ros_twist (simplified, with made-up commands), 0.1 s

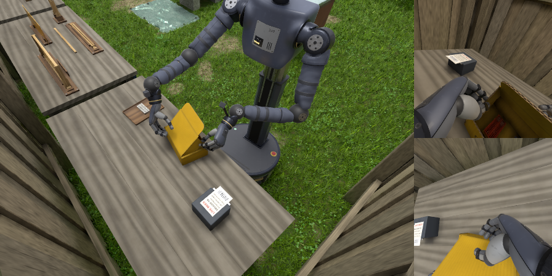R 677 -113 139, -14 84 -52, 75 -26 -61, 30, tips 15 24 124, 21 70 125, 4 69 125, -13 70 121, -27 72 109. L 604 40 103, 60 -59 -54, -70 -72 0, 0, tips 18 -42 123, 22 -58 126, 4 -48 123, -12 -51 121, -28 -49 109. Base. Camera 1095 489 1005, -46 -40 -79, -66 75 1

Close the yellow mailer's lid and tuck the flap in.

right_twist: {linear: {x: 0.006, y: 0.003, z: -0.002}, angular: {x: 0.00, y: 0.00, z: 0.00}}
right_gripper: {position: 0.030}
right_thumb: {thumb_x: 0.000, thumb_y: 0.000, thumb_z: 0.000}
right_index: {index_x: 0.000, index_y: 0.000, index_z: 0.000}
right_middle: {middle_x: 0.000, middle_y: 0.000, middle_z: 0.000}
right_ring: {ring_x: 0.000, ring_y: 0.000, ring_z: 0.000}
right_little: {little_x: 0.000, little_y: 0.000, little_z: 0.000}
left_twist: {linear: {x: 0.000, y: 0.000, z: 0.000}, angular: {x: 0.00, y: 0.00, z: 0.00}}
left_gripper: {position: 0.000}
left_thumb: {thumb_x: 0.000, thumb_y: 0.000, thumb_z: 0.000}
left_index: {index_x: 0.000, index_y: 0.000, index_z: 0.000}
left_middle: {middle_x: 0.000, middle_y: 0.000, middle_z: 0.000}
left_ring: {ring_x: 0.000, ring_y: 0.000, ring_z: 0.000}
left_little: {little_x: 0.000, little_y: 0.000, little_z: 0.000}
cmd_vel: {linear: {x: 0.000, y: 0.000}, angular: {z: 0.00}}
